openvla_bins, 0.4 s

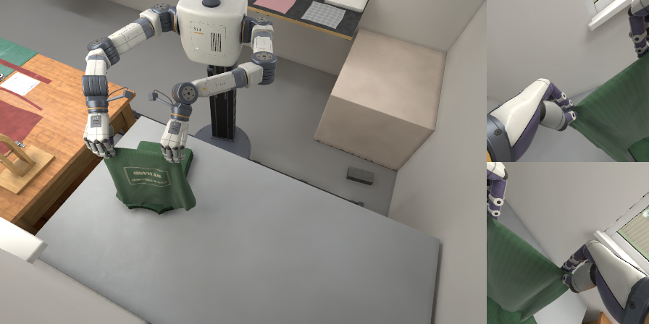R -445 -31 1019, 4 74 67, 6 67 -74, 3, tips 12 33 124, 22 49 125, 5 53 127, -13 49 123, -28 49 109. L -247 -14 1017, -13 72 68, 19 -65 74, 0, tips 20 -33 124, 21 -49 125, 5 -47 125, -12 -47 121, -28 -49 109. Base. Camera 1299, 4 -54 -84

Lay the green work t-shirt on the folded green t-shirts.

128 128 128 128 128 128 0 128 128 128 128 128 128 128 128 128 128 128 128 128 128 128 128 128 128 128 128 128 0 128 128 128 128 128 128 128 128 128 128 128 128 128 128 128 128 128 109
